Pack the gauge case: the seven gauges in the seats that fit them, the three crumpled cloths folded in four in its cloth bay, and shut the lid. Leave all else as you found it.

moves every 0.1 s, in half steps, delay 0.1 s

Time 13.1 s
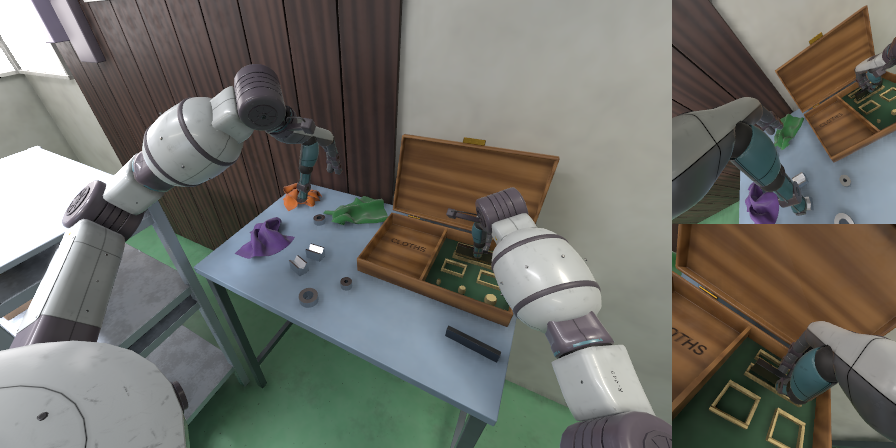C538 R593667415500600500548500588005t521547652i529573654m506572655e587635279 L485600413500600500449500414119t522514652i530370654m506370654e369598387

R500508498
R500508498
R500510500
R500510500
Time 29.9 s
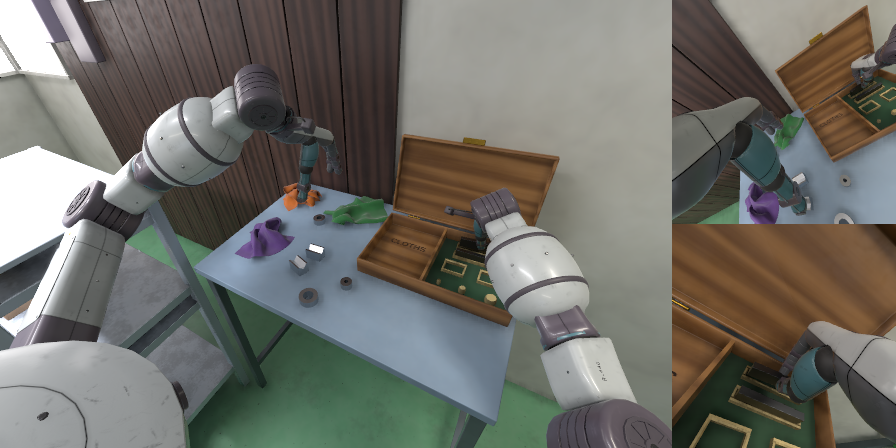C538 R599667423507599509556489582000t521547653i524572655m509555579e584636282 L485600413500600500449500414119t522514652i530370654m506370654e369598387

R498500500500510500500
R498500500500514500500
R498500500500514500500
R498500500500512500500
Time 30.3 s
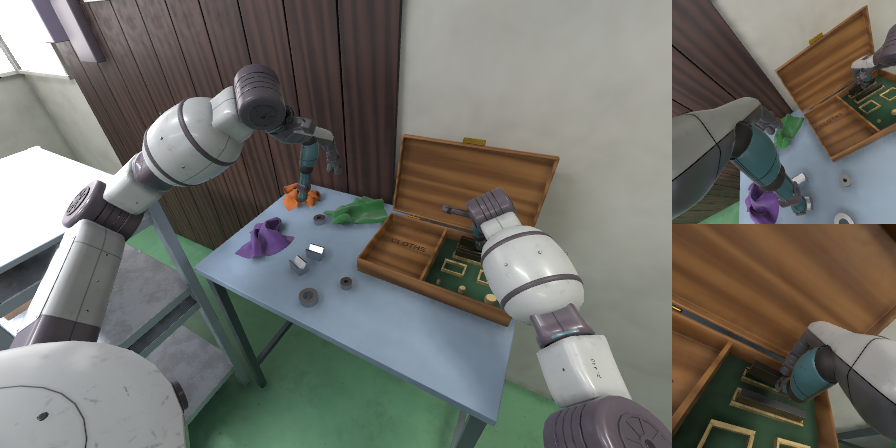C538 R598667423507599508563489577000t521547653i524572655m509555579e583636284 L485600413500600500449500414119t522514652i530370654m506370654e369598387

hold
hold
R500498498500502500500
hold
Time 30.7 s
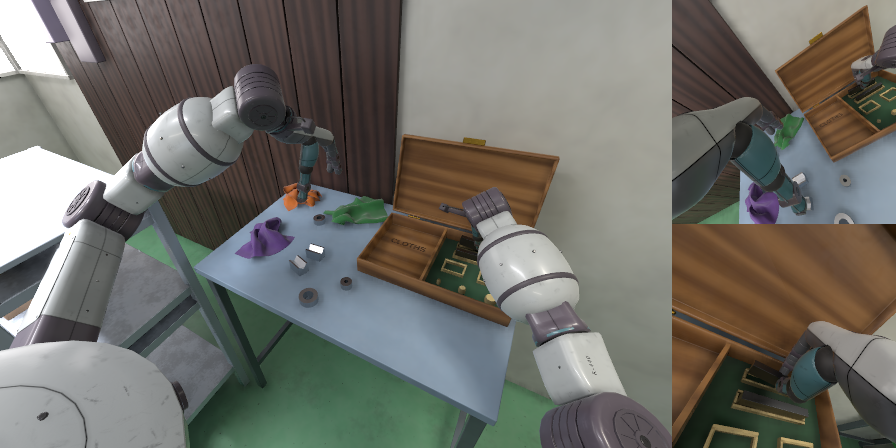C538 R598668423507599508566490574000t522547653i524572655m509555579e583636284 L485600413500600500449500414119t522514652i530370654m506370654e369598387

hold
hold
hold
hold
R500496500
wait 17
R500498500500498500500
hold
R500498498500496500500
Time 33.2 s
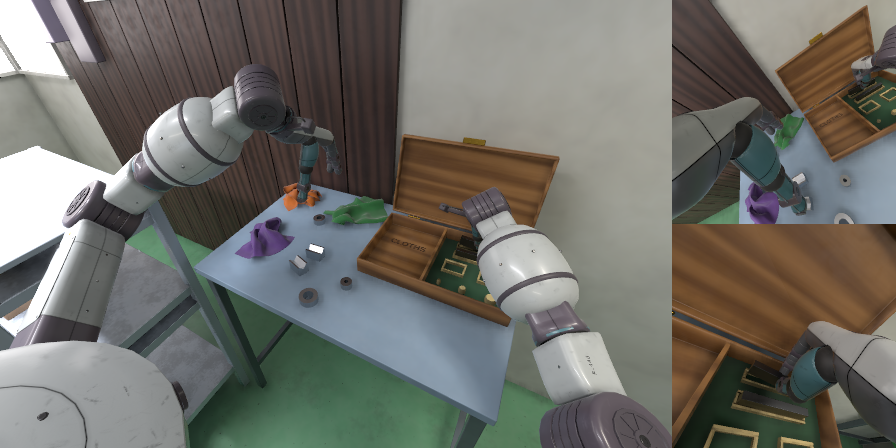C538 R598668423507599508566490575000t522547653i524572655m509555579e583636285 L485600413500600500449500414119t522514652i530370654m506370654e369598387

R500498498500496500500
R500496500500496500500t510532486i506469486
R500496500500496500500
R500496500500496500500
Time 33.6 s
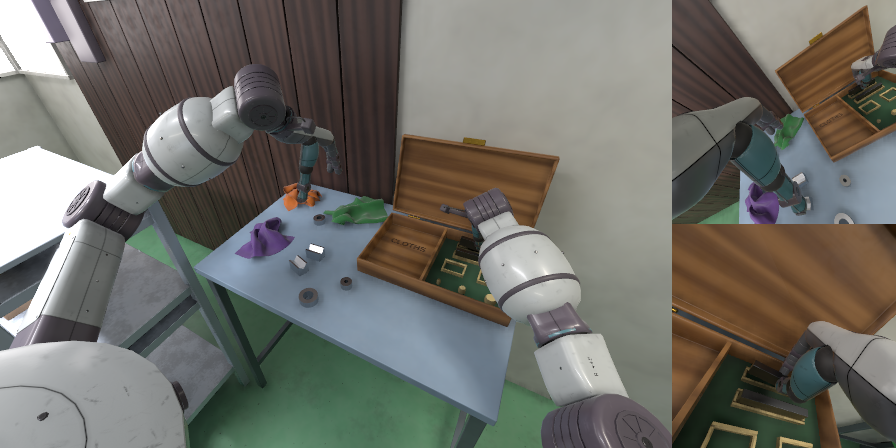C538 R598668423507599508564490576000t522547653i524572655m509555579e583636284 L485600413500600500449500414119t522514652i530370654m506370654e369598387

R500498498500496500500
R500498498500496500500
R500498500500496500500
R500496500502496500500
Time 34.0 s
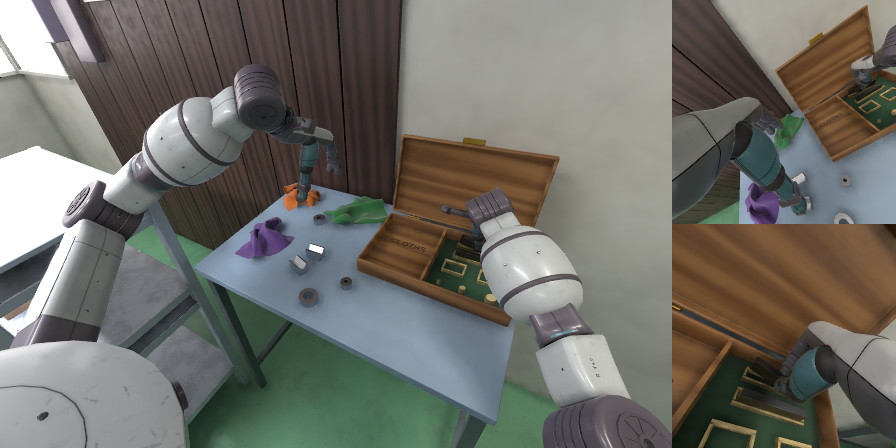C538 R598668423507599508562490578000t524547653i524572655m509555579e583636284 L485600413500600500449500414119t522514652i530370654m506370654e369598387

R498496500502496500500
R500498498500496500500
R498498500500494500500
R500498500
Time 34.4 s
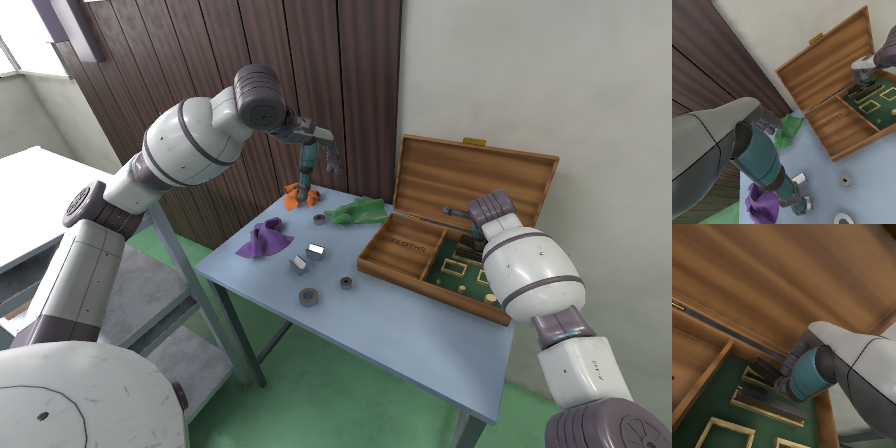C538 R598668423507599508559490580000t524547653i524572655m509555579e584636283 L485600413500600500449500414119t522514652i530370654m506370654e369598387

R500498500500496500500
hold
R500496500500498500500
hold
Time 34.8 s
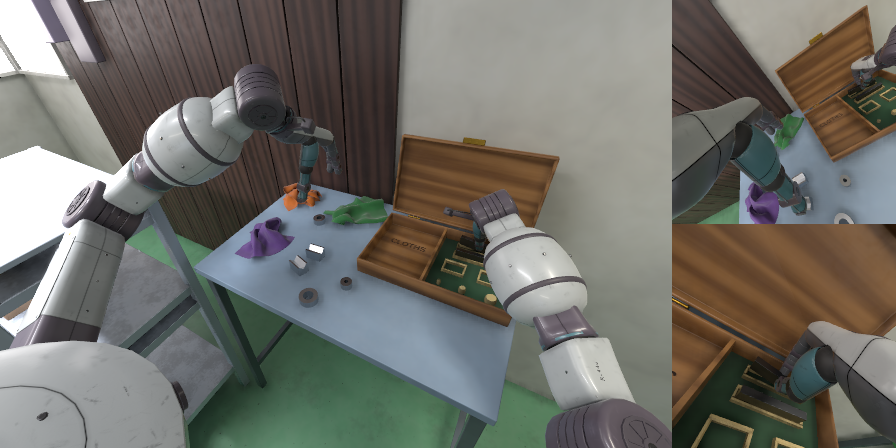C538 R598668423507599508557490582000t524547653i524572655m509555579e584636283 L485600413500600500449500414119t522514652i530370654m506370654e369598387

Rt506532485
hold
hold
R500498498500498500500
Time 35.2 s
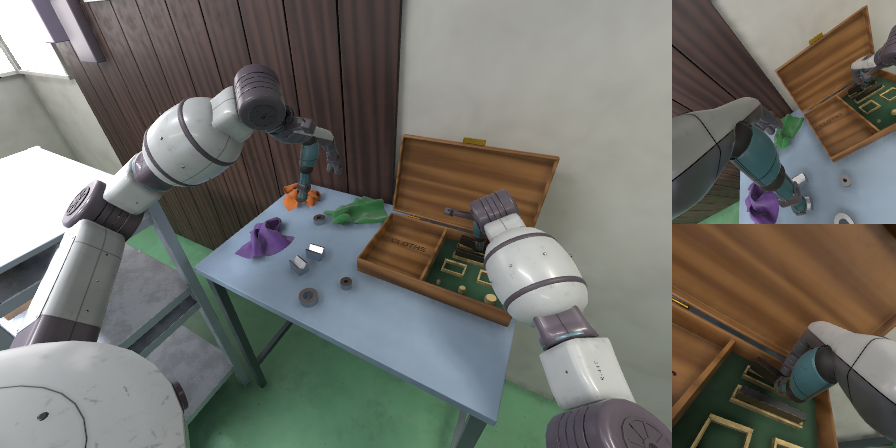C538 R598668423507599508557489582000t523547653i524572655m509555579e584636283 L485600413500600500449500414119t522514652i530370654m506370654e369598387

R500498498500496500500
R500498500500496500500
R498496500500494500500
R498496500500494500500
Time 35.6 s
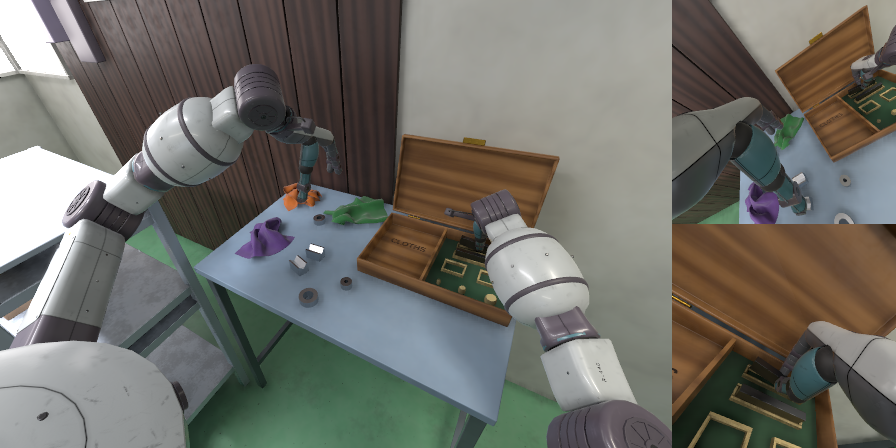C538 R598668423506599508555490583000t523547653i524573655m509555579e584636282 L485600413500600500449500414119t522514652i530370654m506370654e369598387

R500496498500494500500
R500498498500494502500
R500498500502494502500
R500496500502494500500
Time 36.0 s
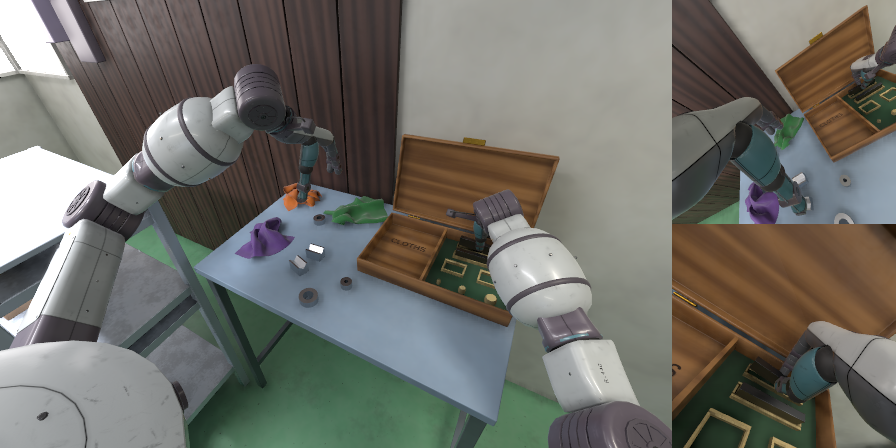C538 R598668423505599509551490586000t523547653i524573655m509555579e585636281 L485600413500600500449500414119t522514652i530370654m506370654e369598387

R502496500500496500500
R500496498500496500500
R500498498500494500500t506531486i507468485
R500498498500494500500
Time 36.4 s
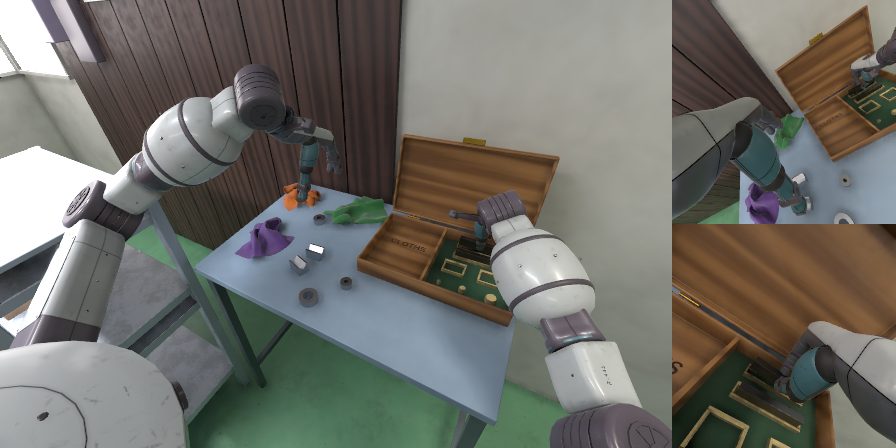C538 R598668423505599509548489587000t523547653i524573655m509555579e585636281 L485600413500600500449500414119t522514652i530370654m506370654e369598387

R502496500500494500500
R500496500500494500500
R500496500500494500500
hold
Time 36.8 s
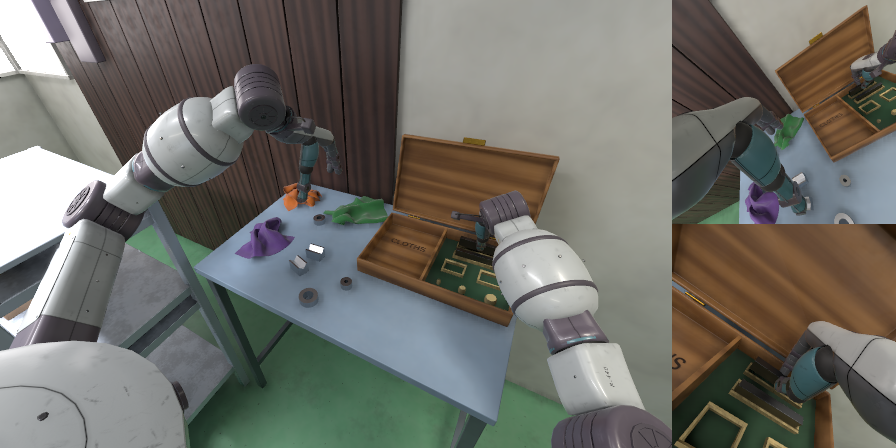C538 R598668423505599509544490589000t523547653i524572655m509555579e585636281 L485600413500600500449500414119t522514652i530370654m506370654e369598387

R500498498500498500500
R500498498500498500500
hold
hold
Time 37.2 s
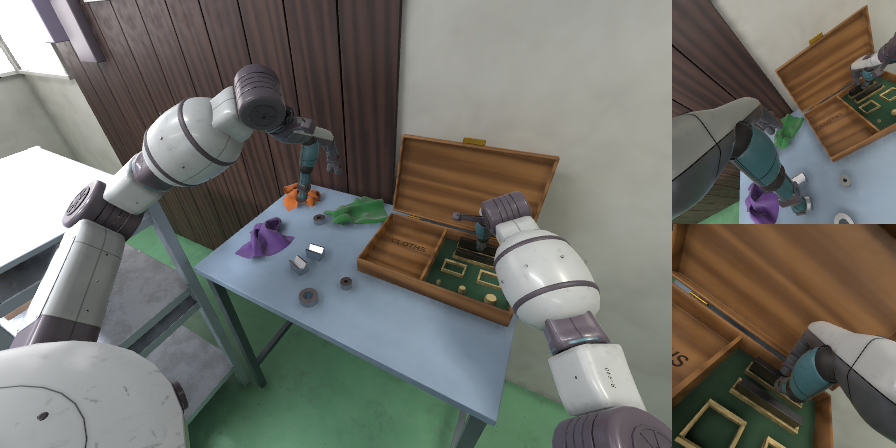C538 R598668423505599509542490590000t523547653i524572655m509555579e585636280 L485600413500600500449500414119t522514652i530370654m506370654e369598387

hold
R502498500
R502502500500502500500
R502504498t505531486
R500506498
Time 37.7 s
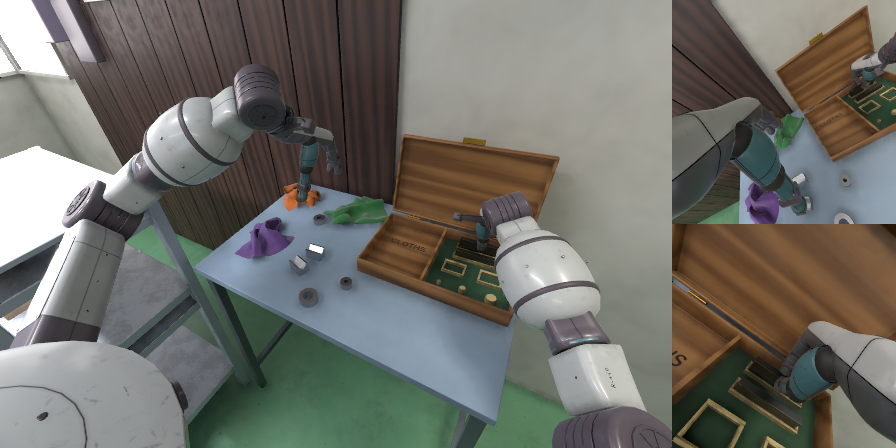C538 R599668423505599509543490590000t523547653i524572655m509555579e585637280 L485600413500600500449500414119t522514652i530370654m506370654e369598387

R500504500
R500506500
R500506500
R500506500
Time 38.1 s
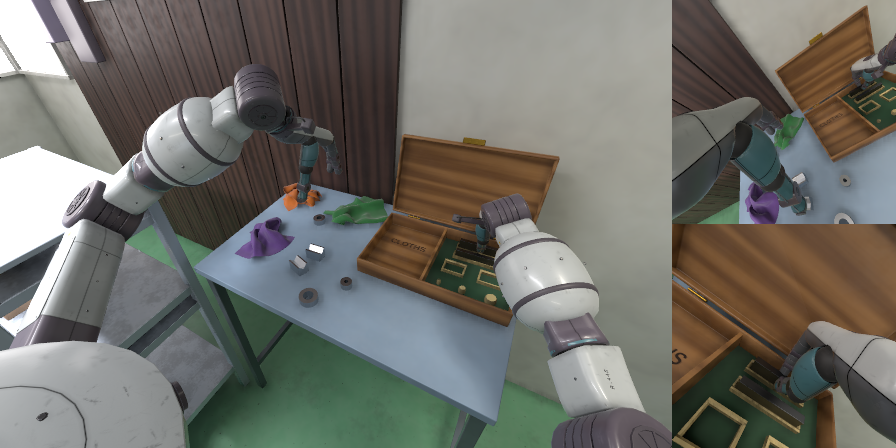C538 R599670423505599509543490590000t523547653i524573655m509555579e585637280 L485600413500600500449500414119t522514652i530370654m506370654e369598387

R500506500
R500506500
R500508500
R500508502
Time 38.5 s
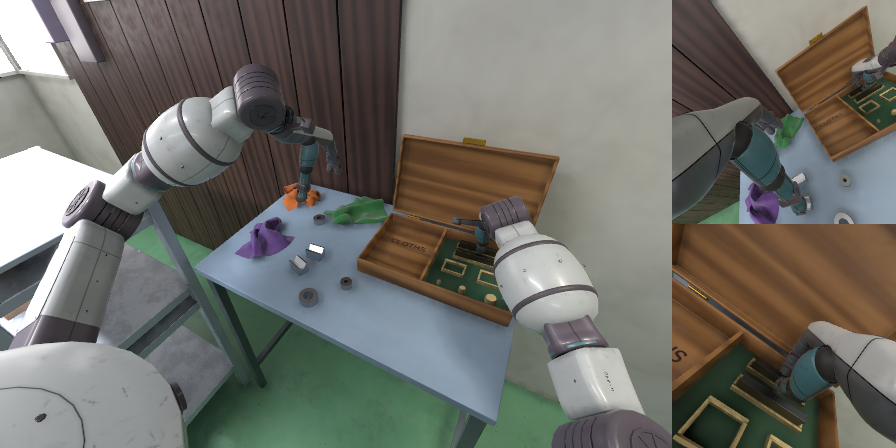C538 R599671423505599509543489590000t523547653i524572655m509555579e585638280 L485600413500600500449500414119t522514652i530370654m506370654e369598387

R500508502
R500500502
hold
hold
R500500500
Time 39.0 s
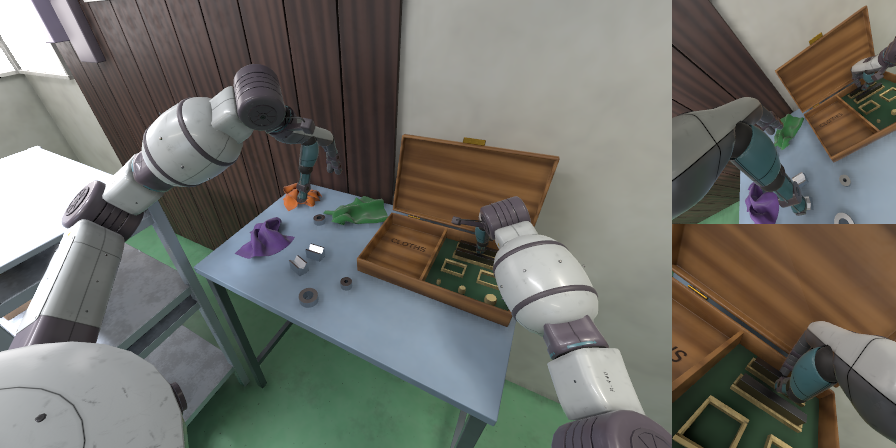C538 R599671423505599509543489590000t523547653i524572654m509555579e585638280 L485600413500600500449500414119t522514652i530370654m506370654e369598387

Rt504532486i506468485
hold
R500502502t502518494i503481493
Rt500502499i500498499
Rt500499500i500501500
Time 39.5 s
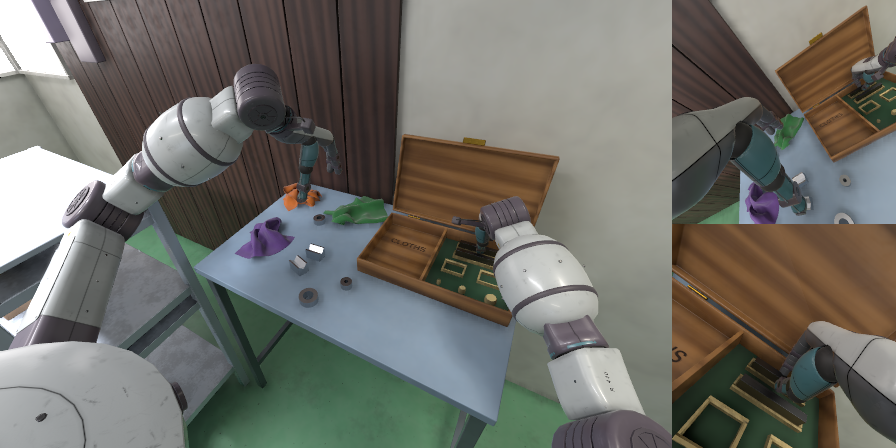C538 R599671423505599509543489590000t523546653i524572655m509555579e585638280 L485600413500600500449500414119t522514652i530370654m506370654e369598387

Ri500501500
Ri500502500
Rt500500499
Rt500499499i499505500
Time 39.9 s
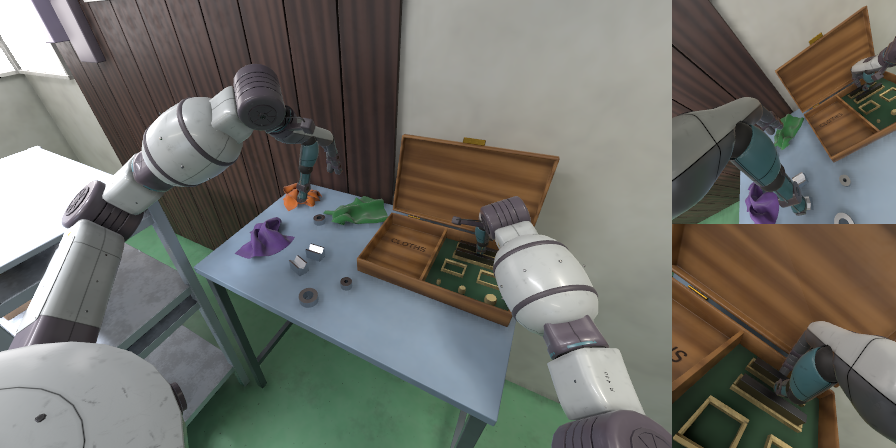C538 R599671423505599509543489590000t523543653i524573654m509555579e585638280 L485600413500600500449500414119t522514652i530370654m506370654e369598387

Rt500499499
Ri499506501
Ri499507501
Ri499508501
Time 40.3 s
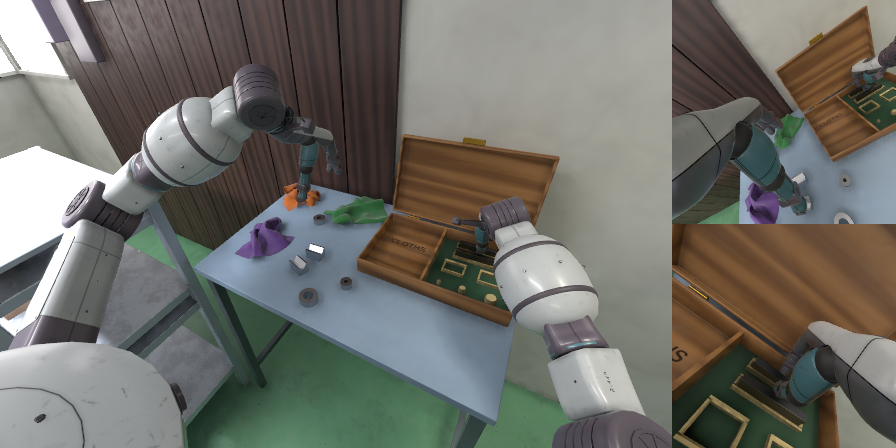C538 R599671423505599509543489590002t523542652i524573654m509555579e585638280 L485600413500600500449500414119t522514652i530370654m506370654e369598387

Rt501500500i499509501
R502500502t499498501m500499510
R502496502t499502500i500502501m500499513
R502488502t499506499i500497500m500499508
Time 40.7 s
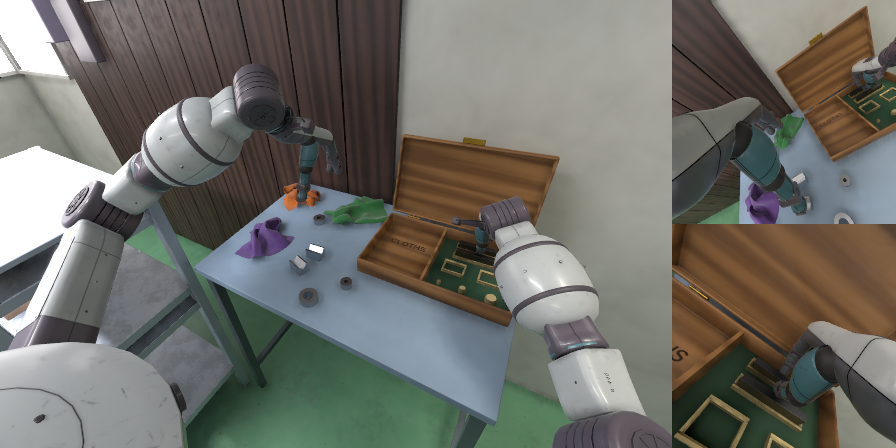C538 R599670422505599510543489590002t523541653i524574653m509554584e585638280 L485600413500600500449500414119t522514652i530370654m506370654e369598387

R500484500t500511497i501491498m500501498
R498476498t499496501i499501501m500500503
R497468496t499493501i499504501m500500503
R497470496m500500503
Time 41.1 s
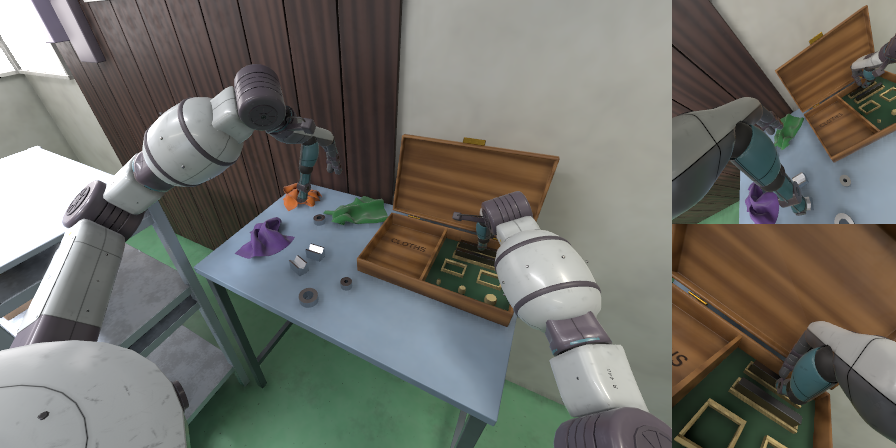C538 R599667423505599509543490590000t522545652i524572654m509554589e586636280 L485600413500600500449500414119t522514652i530370654m506370654e369598387

Rt500497501m500500502
R500496500
hold
R500500500
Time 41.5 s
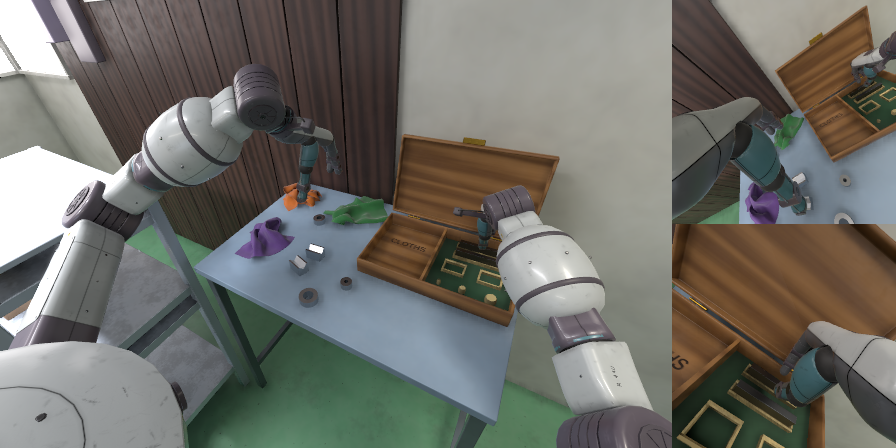C538 R598664422505599509543490590005t521540654i524577655m509554592e586634280 L485600413500600500449500414119t522514652i530370654m506370654e369598387

R498494498 L498502500t500497501i500503501m500503500
R497478496 L497510505t500494501i500506501m500507500
R497458490498502502500 L493520509t500491501i500509501m500510500
R494444483494502503500 L490530514t500490500i500510500m500511500
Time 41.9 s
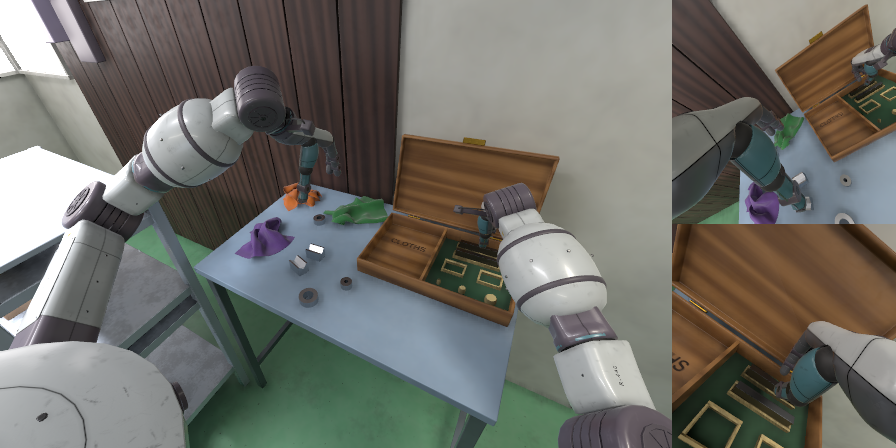C538 R598659421504600509543490590005t521540654i524577655m509554593e586632280 L485602414500600500449500414110t522507653i530377655m506377654e368599387

R494442471494502503500 L488534516t500490500i500510500m500510500
R498450454496500503500 L488536516t499489500i500510500m500510500
R503468437498498502500 L490536516t499489500i500510500m500511500
R506478426498496502500 L490536516t500489500i500511500m500511500
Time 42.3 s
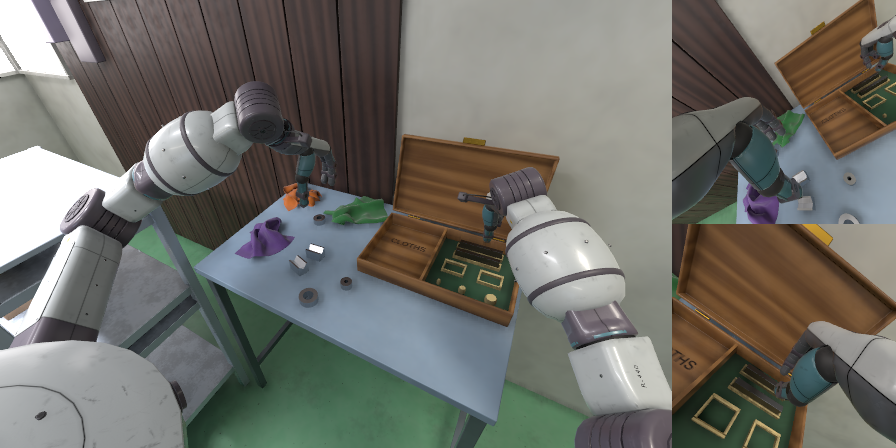C538 R597649412503600506544493590005t521540654i524577655m509554593e590628274 L482610417500600500449500414084t521494653i530390655m506390654e365603387

R505484421496494503500 L490538516t500489500i500511500m500511500
R503484421 L488538516t500498500i500501500m500501500e477512495
R503482421496496501500 L488536516t501488499i500507499m500504499e477514495
R503482419496496503500 L488536516t501500500i500502500m500502500e477516495
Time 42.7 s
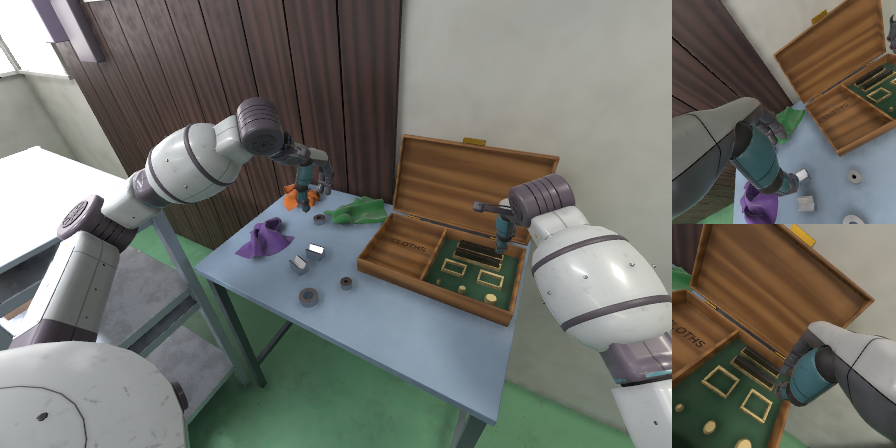C538 R598646398503600506541494591005t521540654i524577655m509554593e595628263 L480616420499600500449500414068t521486653i530398655m506397654e362606386

R505484419496494503500 L488538516t500497500i500504500m500505500
R507486420 L488536516t500494500i500504500m500502500
R505486421498496502500 L490536516t501482498i500512499m500505499
R503484421496496503500 L488538516t499500500i501500500m500501500
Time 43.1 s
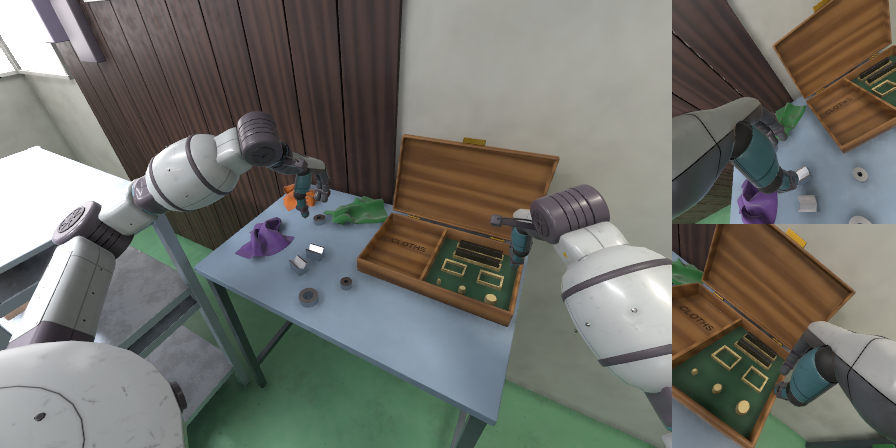C538 R599643380502600505538495592005t521540654i524577655m509554593e601628245 L478625424499600500449500414051t522475653i530406654m506402654e357610385

R505484421496494503500 L488538516500502498500i500496500
R505482421 L488538516t499510501
R505484421496496503500 L488538518
R503484421496496501500 L488536516
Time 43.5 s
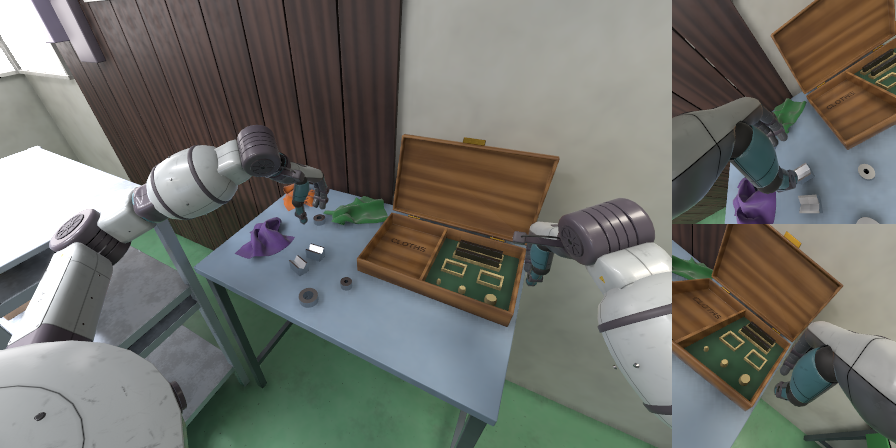C538 R600639363501600503535496594005t521540654i524577655m509554593e604627230 L475633427500600500448500415058t521481653i530403654m506403654e354615384

R503484421496496503500 L488536516
R505484421498496502500 L488536516
R505484419498494502500 L488538516e485506494
R505484419 L490538516e485508494
